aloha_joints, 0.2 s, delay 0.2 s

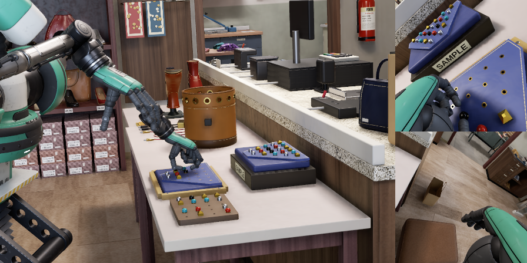R joints 119 58 -85 134 -101 90 -104, 409 -126 330, 0 0 -100, 100 0 0, 96, tips 15 -12 123, 21 106 124, 4 106 125, -13 107 122, -28 104 102. L joints -3 113 -41 101 42 -6 80, 395 568 38, -1 -2 -100, -95 -32 1, 11, tips 17 -28 107, 18 -66 108, 7 -43 71, -10 -42 60, -22 -39 56. Torso joints 239. Camera 790 -1491 590, -16 97 -20, 99 16 -6
[-0.051, 1.966, -0.714, 1.756, 0.736, -0.113, 1.399, 0.12, 0.017, -0.028, 0.107, 0.018, -0.066, 0.108, 0.007, -0.043, 0.071, -0.010, -0.042, 0.060, -0.022, -0.039, 0.056, 2.083, 1.007, -1.490, 2.341, -1.771, 1.566, -1.813, 1.00, 0.015, -0.012, 0.123, 0.021, 0.106, 0.124, 0.004, 0.106, 0.125, -0.013, 0.107, 0.122, -0.028, 0.104, 0.102, 0.239]

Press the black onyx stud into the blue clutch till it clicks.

[-0.185, 1.974, -0.603, 1.699, 0.782, -0.086, 1.388, 0.12, 0.017, -0.028, 0.106, 0.018, -0.066, 0.108, 0.006, -0.043, 0.074, -0.010, -0.042, 0.063, -0.021, -0.039, 0.059, 2.083, 1.006, -1.490, 2.341, -1.771, 1.566, -1.813, 1.00, 0.015, -0.012, 0.123, 0.021, 0.106, 0.124, 0.004, 0.106, 0.125, -0.013, 0.107, 0.122, -0.028, 0.104, 0.102, 0.239]
